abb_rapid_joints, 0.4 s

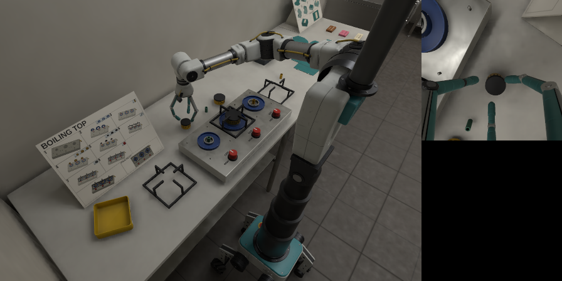R joints 74 20 -89 86 74 -84 67, 610 -18 84, 0 0 -100, 100 0 0, 59, tips 0 -36 199, 31 18 199, -32 18 199. Torso joints 496. Base. Camera -93 636 946, 43 -52 -73, -76 -65 1
MoveAbsJ [73.7,19.9,-89.4,86.4,74.5,-84.2,67.4], vmax, fine, tool0;
g_MoveTo 59.2;
Set_thumb [0.0,-35.7,198.9];
Set_index [31.2,18.0,199.4];
Set_middle [-31.5,17.8,199.2];
Set_torso [496.1];
Set_base [0.0,0.0,0.0];

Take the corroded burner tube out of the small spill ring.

MoveAbsJ [74.2,25.2,-89.0,110.4,74.4,-89.8,85.8], vmax, fine, tool0;
g_MoveTo 30.2;
Set_thumb [0.0,-23.5,197.9];
Set_index [17.1,9.8,197.3];
Set_middle [-18.5,10.2,197.2];
Set_base [0.1,-0.1,0.0];
